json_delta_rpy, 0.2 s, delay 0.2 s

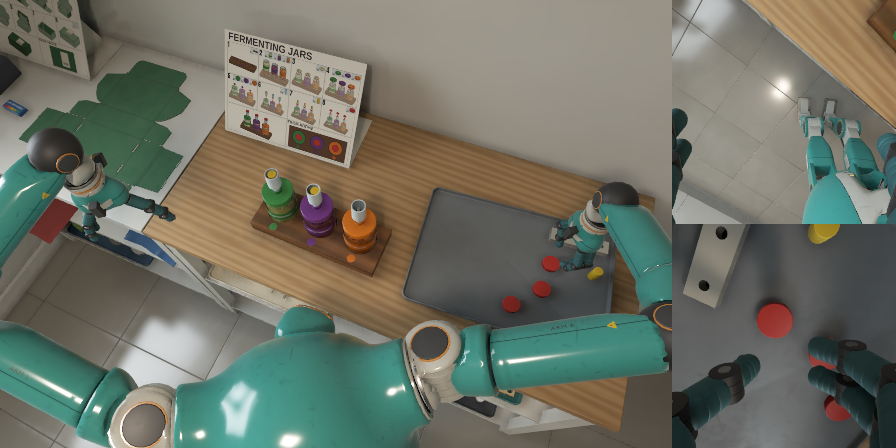R 234 -633 107, -1 2 -100, -100 2 1, 33, tips 0 -25 146, 12 25 146, -12 25 146. L 397 272 341, 0 0 -100, 0 -100 0, 126, tips 0 75 145, 12 -74 147, -12 -74 147. Base. Camera -80 -97 1088, 46 -3 -89, -19 -98 -7

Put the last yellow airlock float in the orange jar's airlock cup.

{"right": {"position": {"x": -13.3, "y": -31.3, "z": -9.8}, "rotation": {"roll": -0.1, "pitch": -0.4, "yaw": -1.9}}}
